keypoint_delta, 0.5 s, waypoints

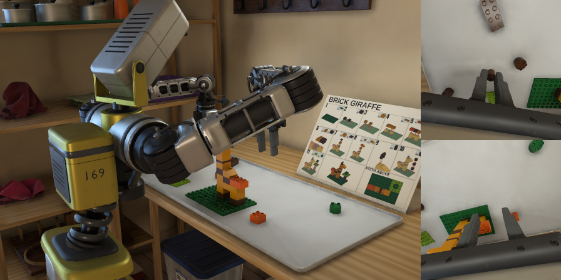R 153 373 1209, 7 100 5, 57 0 -82, 41. L -23 433 1518, 0 100 0, 40 0 -91, 14. Base. Camera 549, -1 27 96, 100 3 0

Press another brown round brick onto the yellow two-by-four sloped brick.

R640592443523496520526496509 L544430325496500514502500485 B500500500
